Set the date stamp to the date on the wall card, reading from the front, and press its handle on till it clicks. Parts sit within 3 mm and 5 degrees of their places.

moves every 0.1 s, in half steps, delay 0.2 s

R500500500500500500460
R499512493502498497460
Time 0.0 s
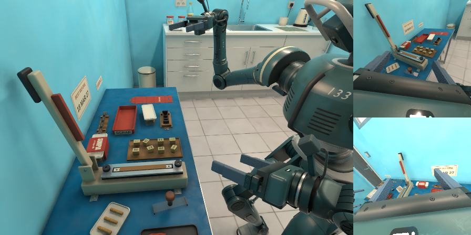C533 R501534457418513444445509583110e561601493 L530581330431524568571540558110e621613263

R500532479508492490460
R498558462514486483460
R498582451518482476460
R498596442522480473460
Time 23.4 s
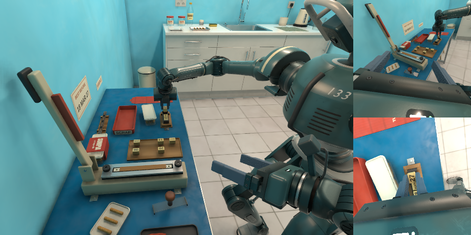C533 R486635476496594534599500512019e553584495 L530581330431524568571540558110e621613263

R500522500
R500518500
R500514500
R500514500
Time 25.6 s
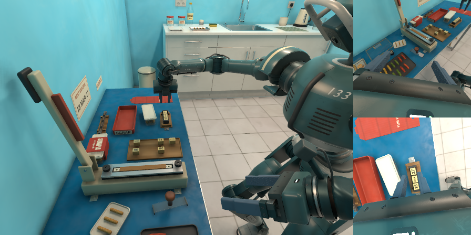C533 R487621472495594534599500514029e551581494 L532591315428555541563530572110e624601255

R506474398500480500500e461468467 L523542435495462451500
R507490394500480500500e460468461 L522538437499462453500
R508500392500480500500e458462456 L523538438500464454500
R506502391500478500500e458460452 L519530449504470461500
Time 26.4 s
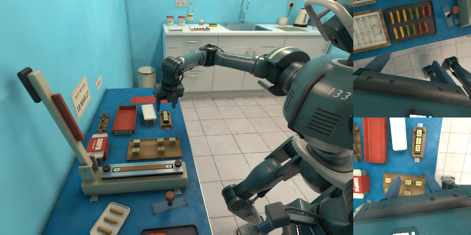C533 R490610430486594532591500541060e534566477 L541606290465593510530501595110e617593252

R509502390498478499500e469480421
R509502390498478499500e474474419
R508502392499478502500
R508502392499480502500
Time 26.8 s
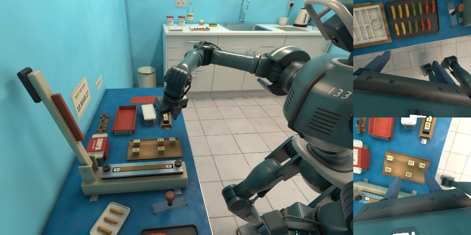C533 R491611407481594530584500554060e527559461 L541607289467594509528500596110e616592252

R508504392500480500500
R508504392500480500500
R509504390500478500500
R509502390500478500500
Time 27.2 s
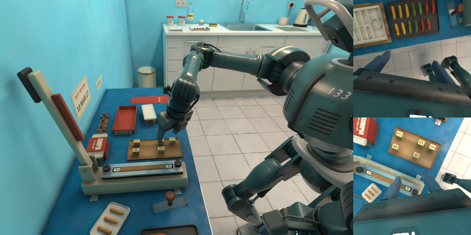C533 R493611384477593527575500566060e523557442 L541607289467594509528500596110e616592252

R508502392499478502500
R507510396497480501500
R507522405497482501500
R506542428500486500500
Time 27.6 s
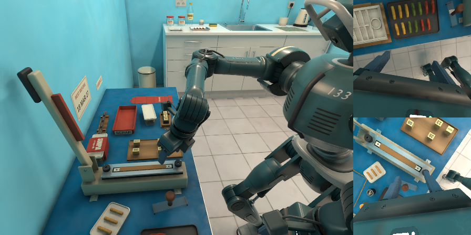C533 R495612361473593523564499577060e524558422 L541607289467594509528500596110e616592252

R504560456500492500500
R500564479499496502500
R499552493
R500532500
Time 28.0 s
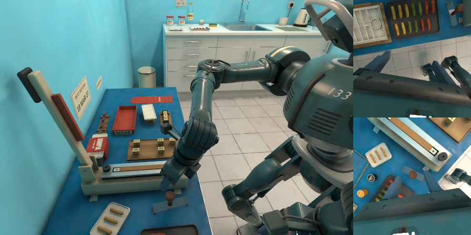C533 R496620345471593520556499583060e528563407 L541607289467594509528500596110e616592252

R499514502
hold
hold
R500498500
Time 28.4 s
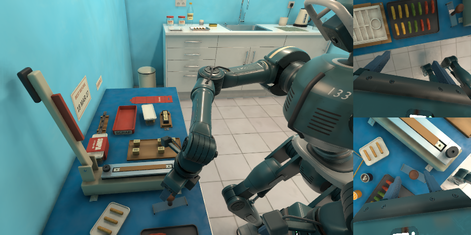C533 R496628344470593520555500584060e528567406 L541607289467594509528500596110e616592252

hold
hold
R500498500
hold
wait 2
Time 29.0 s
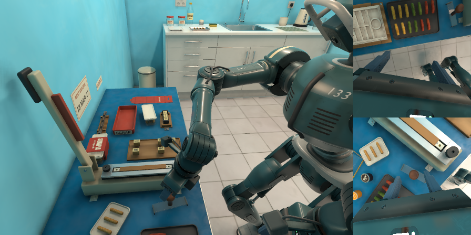C533 R496627344470593520555500584060e528567406 L541607289467594509528500596110e616592252

R497518505500500500488
R495538509500500500484
R498550508
R501548503
R500538500
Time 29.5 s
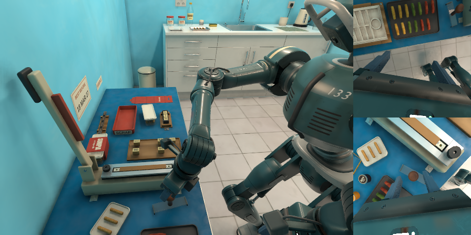C533 R496631345470593520555500584050e528569407 L541607289467594509528500596110e616592252

R500524500
hold
R500502500
hold
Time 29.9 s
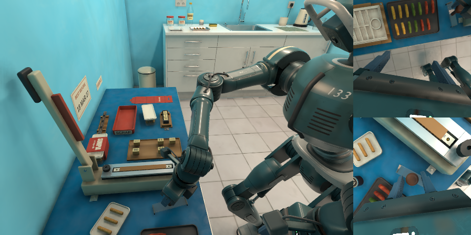C533 R496639346470593520555500584044e528573407 L541607289467594509528500596110e616592252

hold
R500500500500500500460
R500500500500500500460
R500500500500500500461
hold
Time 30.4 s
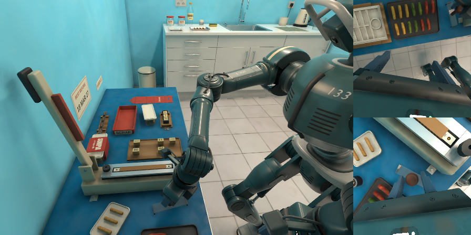C533 R496640346470593520555500584039e528573407 L541607289467594509528500596110e616592252

R500496500
R500480500
R500456500
R500428500
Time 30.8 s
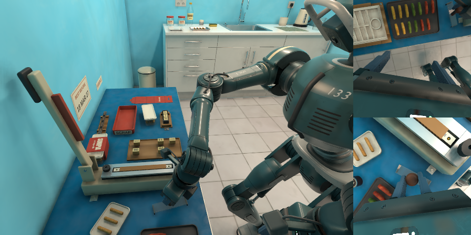C533 R496639346470593520555500584030e528573407 L541607289467594509528500596110e616592252

R499408502
R500398509501498498500
R497400521501492498500
R495422550500484500500
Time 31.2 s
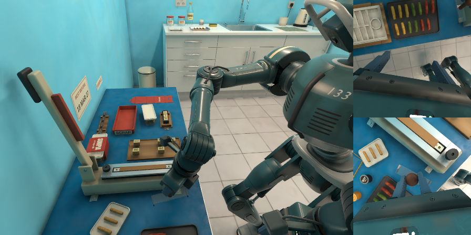C533 R496626346470593519555500584030e527566408 L541607289467594509528500596110e616592252

R493448578500476500500
R490474595500470500500
R489490602500466500500
R491500603501466498500
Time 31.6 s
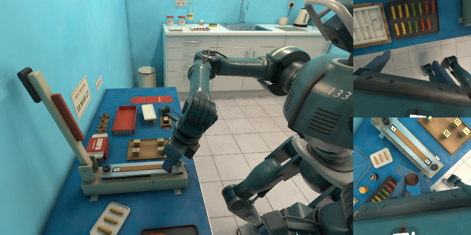C533 R495609356468593516545500589030e524557421 L541607289467594510528500596110e616592252

R491500603501466498500
R491502603500466500500e521496617
R491504603500466500500e531498616
R493508604502468501500e540510614
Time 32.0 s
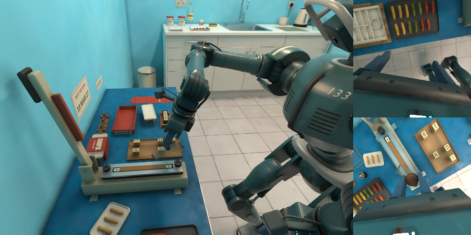C533 R493608377465593507521500598030e524556447 L541607289467594510528500596110e616592252

R492510605502468501500e547520609
R493514604501466498500e555518602
R493516604501466498500e564514598
R492518601500468500500
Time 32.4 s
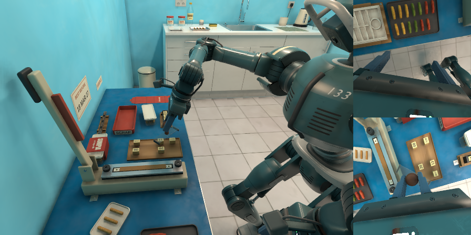C533 R491609399464593499497500600030e532558472 L541607289467594510528500596110e617592252

R492520601500468500500
R494522602501466498500
R494520602502466501500
R494522602502466501500
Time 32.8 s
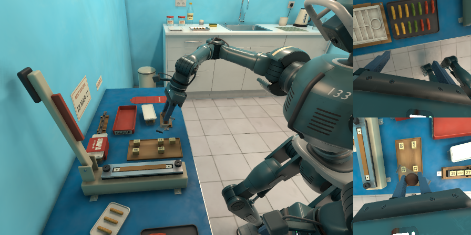C533 R489613421466593490473501596030e546562491 L541607289467594510528500596110e616593252

R494522602502466501500
R494522602500466500500
R495520600500468500500
R496524597503468499500
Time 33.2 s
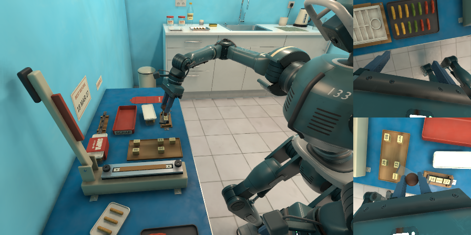C533 R488618443469593482450500586030e560565502 L541607289467594510528500596110e616593252

R497528588502470501500
R497532558500480500500
R500532530500490500500
R500520509
